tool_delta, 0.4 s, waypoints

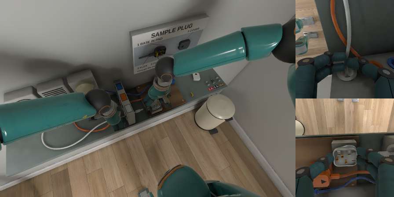R 64 575 289, -4 100 -1, -90 -4 -43, 42, tips 0 -29 145, 12 30 146, -12 30 146. L -91 593 221, 13 98 15, -27 -11 96, 0, tips 0 10 130, 12 -5 131, -12 -6 132. Base. Camera 633, 4 88 48, 100 -5 0

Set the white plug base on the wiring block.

R500499511501500500486t500525491i500479494m500478494 L500500499t500494497i500504498m500505497 B500500500
